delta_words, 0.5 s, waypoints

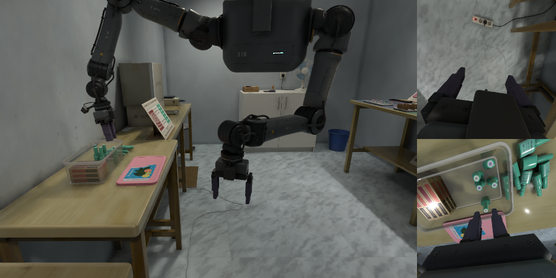R -428 284 981, 14 99 0, 2 -1 100, 25. L 68 394 665, 0 100 0, -95 0 31, 94. Base. Camera 408, 0 29 96, 100 1 0

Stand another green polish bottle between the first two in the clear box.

R left 62 up 13 away 101 tipnear 7 cw 39 tipright 3 close 6 L right 0 B500500500
